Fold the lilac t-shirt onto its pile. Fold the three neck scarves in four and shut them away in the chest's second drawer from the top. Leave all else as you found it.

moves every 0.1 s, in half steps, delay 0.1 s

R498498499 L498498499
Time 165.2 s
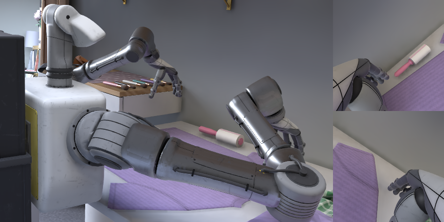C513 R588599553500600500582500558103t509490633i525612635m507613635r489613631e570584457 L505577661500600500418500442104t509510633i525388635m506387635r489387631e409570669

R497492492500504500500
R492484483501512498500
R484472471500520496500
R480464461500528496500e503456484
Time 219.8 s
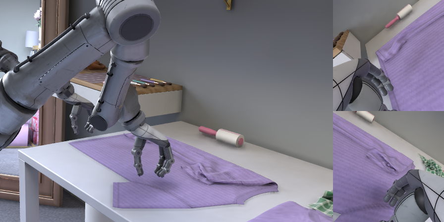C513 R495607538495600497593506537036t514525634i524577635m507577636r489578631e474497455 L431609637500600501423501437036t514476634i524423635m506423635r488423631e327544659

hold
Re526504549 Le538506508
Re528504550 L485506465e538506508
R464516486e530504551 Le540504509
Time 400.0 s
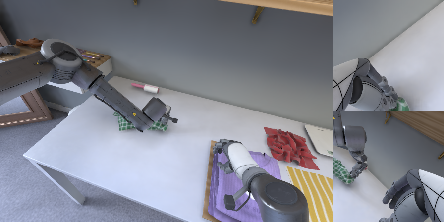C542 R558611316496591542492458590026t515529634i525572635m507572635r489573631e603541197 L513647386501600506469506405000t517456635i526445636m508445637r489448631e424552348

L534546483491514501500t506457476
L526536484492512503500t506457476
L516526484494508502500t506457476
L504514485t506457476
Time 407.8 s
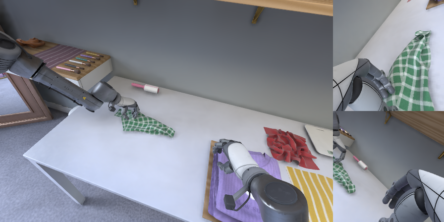C542 R558611316496591542492458590026t515529634i525572635m507572635r489573631e603541197 L465654400500600499416500446024t515469634i525429635m507429635r488429631e377548350

L496538488
L492526486
hold
L490520485
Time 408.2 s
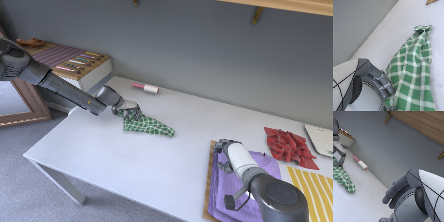C542 R558611316496591542492458590026t515529634i525572635m507572635r489573631e603541197 L466659401500600500415500447023t515469634i525430635m507430635r488429631e379553350

hold
hold
L487516485t500502500i500498500m500497501r500498500
L486516483t499505500i499494500m500492501r500495500
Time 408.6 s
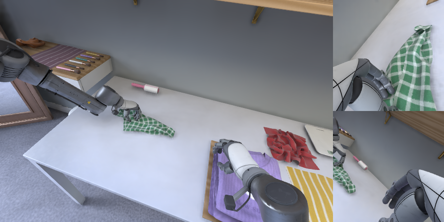C542 R558611316496591542492458590026t515529634i525572635m507572635r489573631e603541197 L466660401500600500415500447023t515469634i525430635m507430635r488429631e379554350

L484516482t499508500i499489501m500488501r500491500
L484516482t498510500i499485500m499485500r500490500
L487516482t498510500i500483500m499483500r500489500
L487516482t498511500i500483499m499482499r500490500
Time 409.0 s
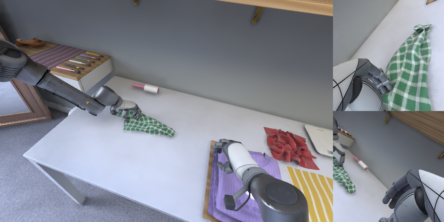C542 R557611316496591542492458590026t515529634i525572635m507572635r489573631e603541197 L465659400500600500415500447046t514479634i524417635m506417635r488419632e377553349

L487516482t498511500i500483499m500482499r500490500
L486516483t498511499i500484498m500483498r500490500
L486514483t498511499i500486497m501484498r500489500
L486514483t498511500i500487498m501486499r500489500
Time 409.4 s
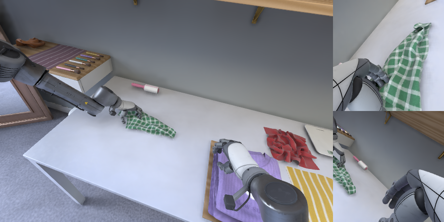C542 R558611316496591542492458590026t515529634i525572635m507572635r489573631e603541197 L464660400500600500415500447081t512492634i524395634m506395633r488405632e376554349

L486514483t498511500i500494500m501487499r500490500
L488514484t498510500i501499502m500489499r500490500
L488514484t499508499m500491499r500491500
L488514484m500495500
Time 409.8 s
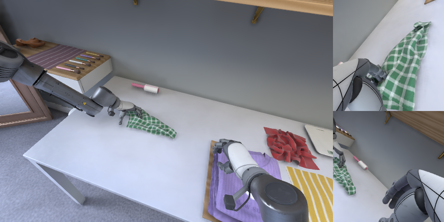C542 R557611316496591542492458590026t515529634i525572635m507572635r489573631e603541197 L463660399500600500415500447104t509507634i525386634m507379632r488391632e374554349

L488514484i500502501m500499501
L487514485i500503501m500503502
L486514483m500505502
L486514483i500504501m500506502
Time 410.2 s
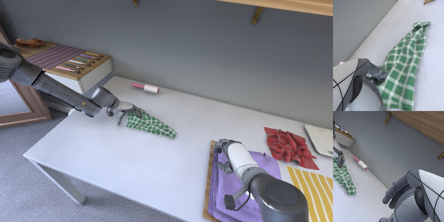C542 R558611316496591542492458590026t515529634i525572635m507572635r489573631e603541197 L461660398500600500415500447104t509510633i525386634m507378634r488387632e373554348

L487514485m500507502
L488514484m499507501
L488514484i500503501m499506501
L488514484i500504501m499505501
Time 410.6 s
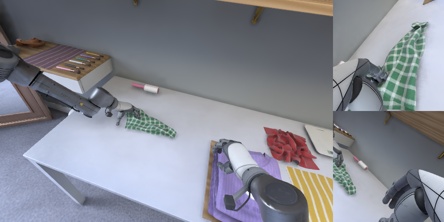C542 R558611316496591542492458590026t515529634i525572635m507572635r489573631e603541197 L460660397500600500415500447104t509510633i525389635m506385635r488387632e371554348

L490514485i500505501m500504501
L488516486i500505502m500504501
L487516485i500505501
L488516484i500506501m500503500
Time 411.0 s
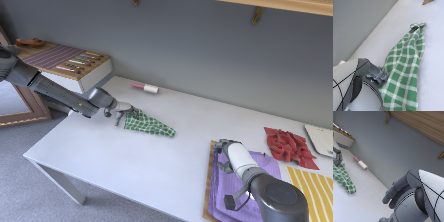C542 R558611316496591542492458590026t515529634i525572635m507572635r489573631e603541197 L459660397501600500415501447104t509510633i525392636m506387636r488387632e370554347

L487516485
L487514485
L487514485498500501500
L488516484i500502501
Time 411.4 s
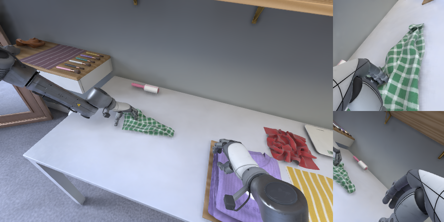C542 R558611316496591542492458590026t515529634i525572635m507572635r489573631e603541197 L458660396500600500415501447101t509510633i525396637m506389635r488387632e369554347

L491514484497500502500
Li500503501m500501500
Lm500500501
hold
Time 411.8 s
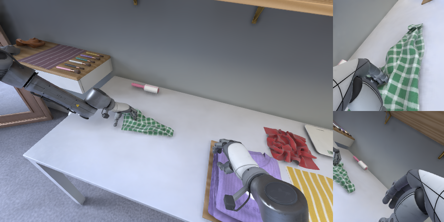C542 R558611316496591542492458590026t515529634i525572635m507572635r489573631e603541197 L457660396500600501416501447101t509510633i524397637m506389635r488387632e368555346

Li500501500
Lm500499500
Li500500499
L494512487495498503500
L491508484493496507500m500499499
L489504481491492509500i500501501
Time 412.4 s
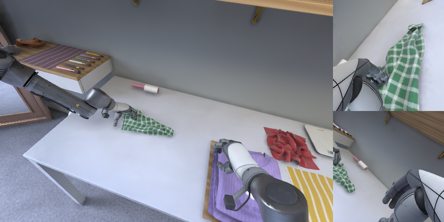C542 R557611316496591542492458590026t515529634i525572635m507572635r489573631e603541197 L457660395500600500416500446102t509510633i524396636m507387636r488387632e368554347

L487500478491490511500e592464526
L487500472491488511500i500499500
L491500470493484510500i500497499
L493504466491484509500i500493498
